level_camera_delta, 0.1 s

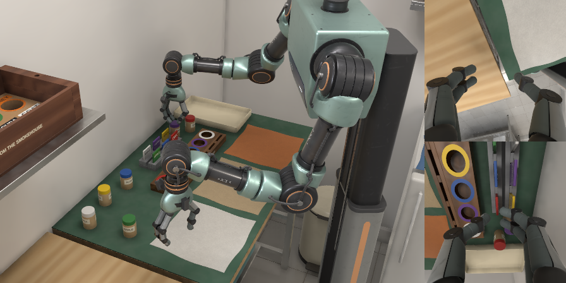R -125 977 1681, 0 100 0, -91 1 42, 16, tips 0 -17 145, 12 16 146, -12 16 146. L -75 927 1005, 0 100 0, 77 0 63, 66, tips 0 42 146, 12 -41 146, -12 -41 146. Base. Camera 1106, 1 54 84, 100 -2 0

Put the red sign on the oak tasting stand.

R498512500500500500501t500500500i500500500m500500500 L500500500500500500501t500501500i500500500m500500500 B500500500
